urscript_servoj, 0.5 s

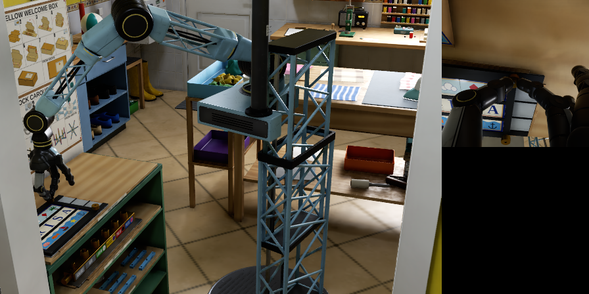R joints -63 62 -18 81 26 40 103, 541 611 59, 1 1 -100, 36 -93 -1, 4, tips 0 -16 174, 30 101 173, 0 12 176, -30 102 173. Torso joints 687. Base. Camera -979 1642 978, 55 -74 -40, -80 -59 -1
servoj([-1.1053, 1.0887, -0.3205, 1.4202, 0.4519, 0.6923, 1.8002])
rq_move(248)
set_thumb([0.000, -0.016, 0.174])
set_index([0.030, 0.101, 0.173])
set_middle([0.000, 0.012, 0.176])
set_ring([-0.030, 0.102, 0.173])
set_torso([0.687])
set_base([0.000, 0.000, 0.0000])

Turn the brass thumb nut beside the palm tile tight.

servoj([-1.0517, 1.0834, -0.2275, 1.4135, 0.3166, 0.6798, 1.4618])
rq_move(184)
set_thumb([0.000, -0.035, 0.176])
set_index([0.030, 0.125, 0.157])
set_middle([0.000, 0.032, 0.178])
set_ring([-0.030, 0.125, 0.157])
